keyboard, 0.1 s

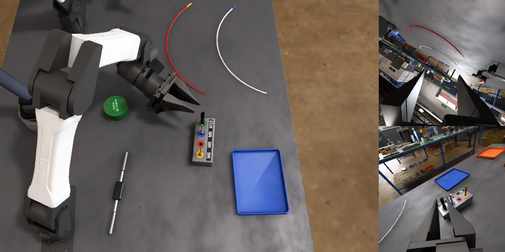R 8 725 426, 81 33 -49, -52 1 -85, 21. L -114 703 834, 74 55 -39, 21 36 91, 75. Camera 828, 0 89 46, 100 0 0

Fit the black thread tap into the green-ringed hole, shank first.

R> a4 r15 w3 x1
